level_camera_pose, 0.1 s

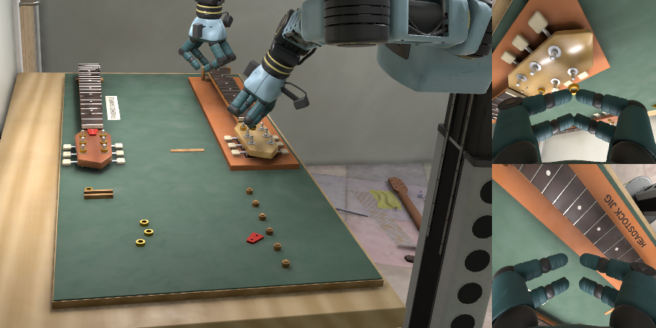R -63 471 1614, 0 100 0, 84 0 -54, 13, tips 19 -15 109, 19 15 109, -19 14 109, -19 -14 109. L 25 484 1314, -41 90 17, -41 -1 -91, 3, tips 19 9 109, 19 -10 109, -19 -6 108, -19 7 108. Base. Camera 574, 3 40 92, 100 -7 0
R484618653500600500584500446013t500500500i500500500m500500500r500500500 L506621579459590517459499409003t500500500i500500500m500500500r500500500 B500500500

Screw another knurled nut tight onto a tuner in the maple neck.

L506621579465593511459495409000t500497498i500503498m500502499r500498499
